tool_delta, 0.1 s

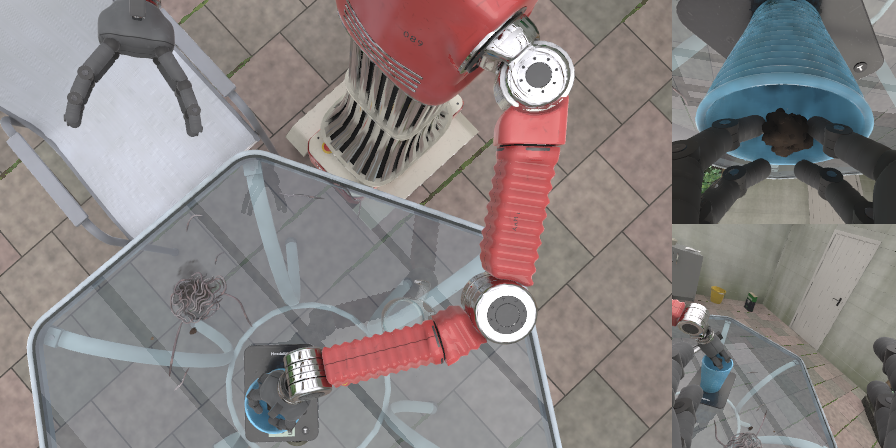R -267 622 186, -2 11 -99, -91 -42 -3, 126, tips 18 -74 147, 18 74 147, -18 74 147, -18 -74 147. L -137 1003 -293, -36 81 -46, 79 0 -61, 28, tips 18 23 147, 18 -21 146, -18 -17 145, -18 16 145. Camera 1164, -1 100 8, 100 1 0

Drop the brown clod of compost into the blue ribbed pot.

R500500500 L500500500500500500485t500498499i501503499m500500500r500501500
